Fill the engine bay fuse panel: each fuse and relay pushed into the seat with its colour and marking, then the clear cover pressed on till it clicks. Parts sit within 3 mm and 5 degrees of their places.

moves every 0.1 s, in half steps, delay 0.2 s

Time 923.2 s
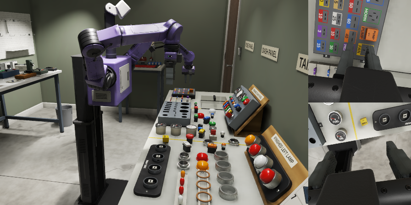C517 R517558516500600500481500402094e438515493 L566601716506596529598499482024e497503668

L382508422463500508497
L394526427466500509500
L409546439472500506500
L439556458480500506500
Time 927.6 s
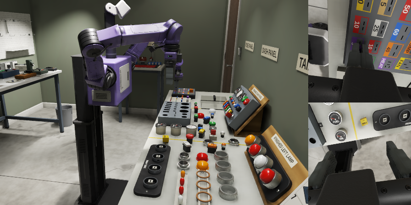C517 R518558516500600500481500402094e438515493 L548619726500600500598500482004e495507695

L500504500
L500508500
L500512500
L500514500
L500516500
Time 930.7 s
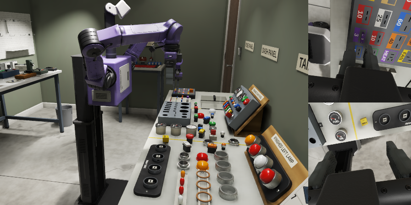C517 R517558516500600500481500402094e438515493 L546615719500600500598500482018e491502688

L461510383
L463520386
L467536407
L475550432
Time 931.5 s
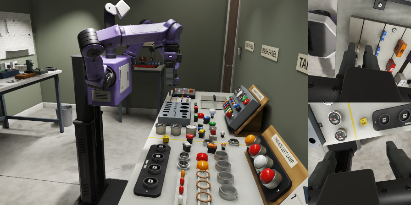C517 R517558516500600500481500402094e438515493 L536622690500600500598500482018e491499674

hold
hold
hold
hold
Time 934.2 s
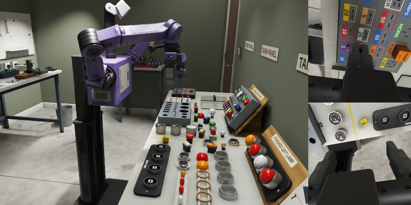C517 R518558516500600500481500402094e438515493 L557613737499600499598501481004e499513700

L508530516
hold
hold
hold
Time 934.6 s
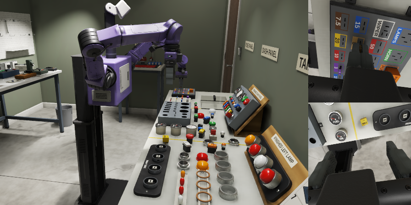C517 R518558516500600500481500402094e438515493 L560618744500600500598500482004e502518703

hold
hold
L499502498
L499506498
L499510498
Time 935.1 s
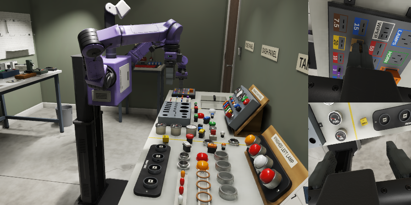C517 R518558516500600500481500402094e438515493 L560619744500600500598500482004e502519703

L499514498
L500516500
L500520500
L500524500
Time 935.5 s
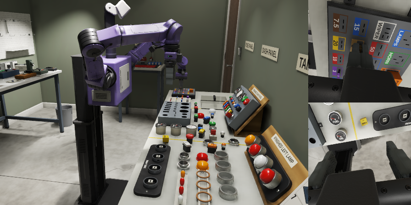C517 R517558516500600500481500402094e438515493 L560620744500600500598500482004e503519703

L500530500
L500536500
L500542500
hold
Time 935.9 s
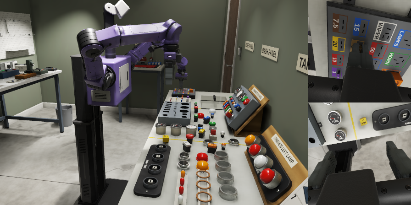C517 R517558515500600500481501402094e438515493 L560621744501600501598499482004e503520704

L500534500e501512511
L500514500
L500498500
L500494500
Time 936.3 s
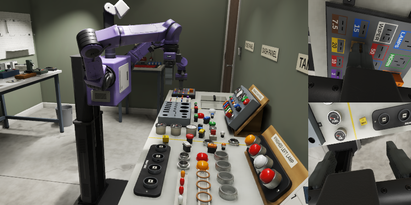C517 R517558515500600501481501402094e438515493 L560622744501600501598499482004e504520704

hold
hold
hold
hold
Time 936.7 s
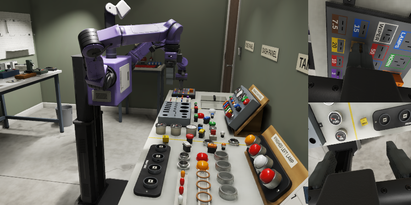C517 R518558516500600500481500402094e438515493 L560622744500600500598500482004e503520704

L500496500500500500514
L500498500
hold
L499500498
L500488500
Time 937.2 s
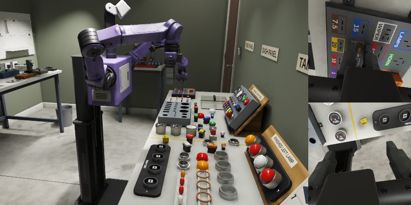C517 R517558516500600500481500402094e438515493 L560621744500600500598500482018e503520704

L497474495
L487464471
L475462441
L463468409
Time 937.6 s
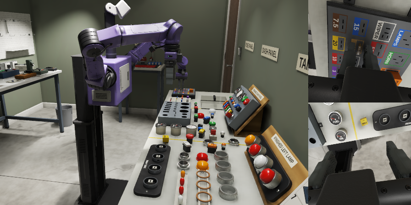C517 R518558516500600500481500402094e438515493 L560619743500600500598500482018e502518703

L454476387
L448484376500500500500
L445490371
L444496369
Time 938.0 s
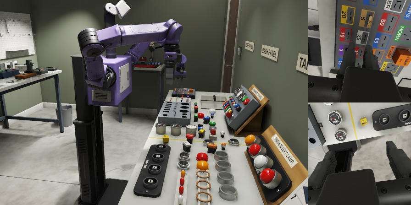C517 R518558516500600500481500402094e438515493 L554614727500600500598500482018e497508694

L443500367
L443506367
L443510367e464470433
L444514369e466474436
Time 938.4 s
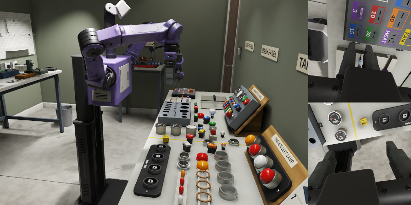C517 R517558516500600500481500402094e438515493 L545614707500600500598500482018e491500682

L446520372
L455536393
L466550418
L479558452
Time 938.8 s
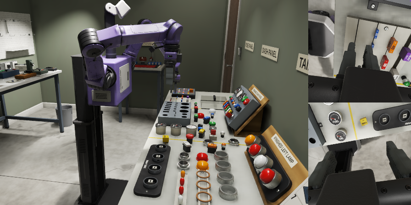C517 R517558516500600500481500402094e438515493 L538616689500600500598500482018e487497674

L491552475
L495536491
hold
hold
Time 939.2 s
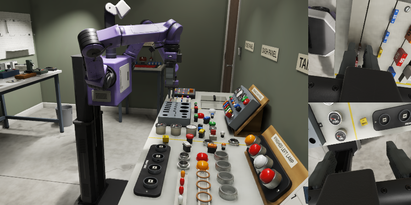C517 R518558516500600500481500402094e438515493 L535625681500600500598500482018e491499670

hold
hold
hold
L501502502500500500482
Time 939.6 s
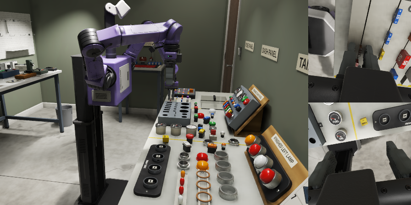C517 R517558516500600500481500402094e438515493 L534626681500600500598500482018e492499670

hold
L500500500
hold
hold
hold
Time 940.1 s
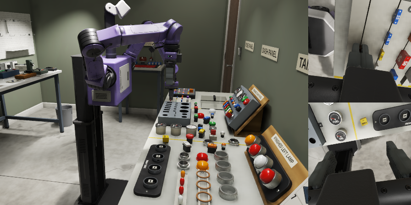C517 R518558516500600500481500402094e438515493 L535626681500600500598500482004e492499670

L500496500
L500484500
L501470502
L504446512
L508430528
L517436561
